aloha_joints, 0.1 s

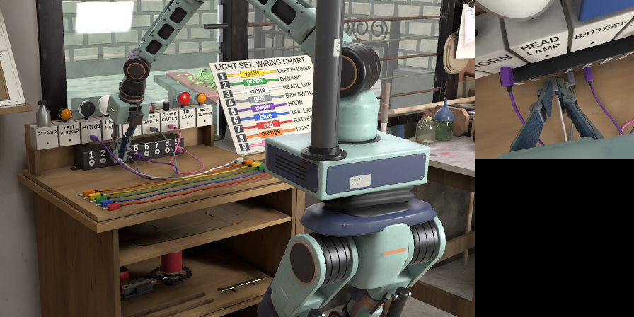R joints -32 48 4 90 -36 23 56, 591 335 55, 41 7 -91, 17 -99 0, 12. Torso joints 361. Camera -1146 883 530, 85 -45 -26, -46 -89 1
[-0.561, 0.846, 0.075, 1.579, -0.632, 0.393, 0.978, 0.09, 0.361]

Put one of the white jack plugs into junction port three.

[-0.555, 0.862, 0.073, 1.552, -0.634, 0.386, 0.971, 0.00, 0.361]
